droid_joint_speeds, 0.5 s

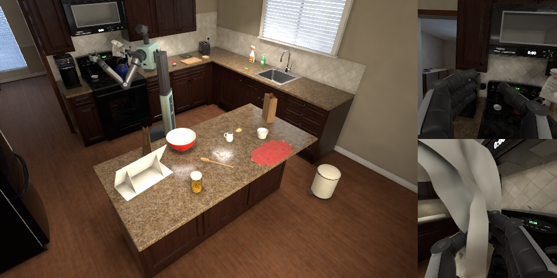R joints -12 30 17 127 -16 -11 130, 595 -327 1316, 96 22 17, 23 -97 0, 2, tips 0 -22 144, 23 -4 145, 0 -3 145, -23 -3 145. L joints 15 37 13 120 -37 -4 151, 633 252 1441, 81 -55 21, -57 -82 2, 40, tips 0 29 145, 23 -28 146, 0 -28 147, -23 -28 146. Torso joints 927. Base. Camera -1247 2796 2303, 16 -79 -59, -98 -19 0

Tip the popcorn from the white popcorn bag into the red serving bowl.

[-0.01, 0.00, 0.01, 0.01, 0.00, 0.00, 0.00, 1.00, 0.000, 0.000, 0.000, 0.000, 0.000, 0.000, 0.000, 0.000, 0.000, 0.000, 0.000, 0.000, -0.01, 0.00, 0.01, 0.01, 0.00, 0.00, 0.00, 0.68, 0.000, 0.000, 0.000, 0.000, 0.000, 0.000, 0.000, 0.000, 0.000, 0.000, 0.000, 0.000, 0.000, -0.006, 0.182, 0.525]
